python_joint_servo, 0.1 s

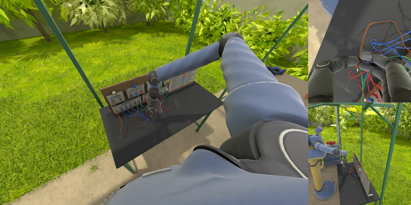R joints 93 45 -118 119 -66 -11 124, 615 -247 175, 1 0 -100, 81 59 1, 2, tips 0 -15 159, 15 9 160, -15 11 161. Torso joints 927. Base. Head -23 49. Camera 129 -38 919, 60 -26 -76, -40 -92 0
arm.servo_j([1.618, 0.791, -2.064, 2.069, -1.146, -0.200, 2.172])
arm.gripper.move(0.002)
arm.move_thumb(0.000, -0.015, 0.159)
arm.move_index(0.015, 0.009, 0.160)
arm.move_middle(-0.015, 0.011, 0.161)
torso.move(0.927)
base.move(0.000, 0.000, 0.000)
head.move(-0.407, 0.851)

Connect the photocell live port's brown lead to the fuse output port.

arm.servo_j([1.686, 0.703, -2.033, 2.060, -1.194, -0.114, 2.041])
arm.gripper.move(0.000)
arm.move_thumb(0.000, -0.005, 0.153)
arm.move_index(0.015, 0.001, 0.156)
arm.move_middle(-0.015, 0.002, 0.156)
torso.move(0.921)
base.move(0.000, 0.000, 0.001)
